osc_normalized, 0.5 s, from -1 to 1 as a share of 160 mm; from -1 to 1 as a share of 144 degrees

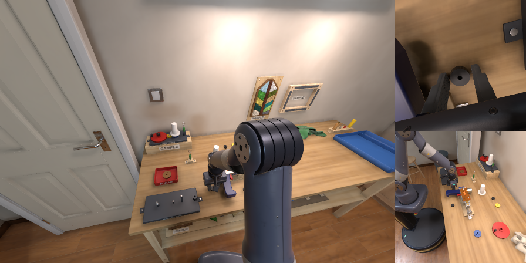R 425 138 838, 0 0 -100, -34 94 0, 35. Base. Camera 27 167 1501, 80 11 -59, 14 -99 0

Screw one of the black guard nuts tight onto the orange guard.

[0.001, 0.003, 0.000, 0.000, 0.000, 0.000, 1.00, 0.000, 0.000, 0.000]
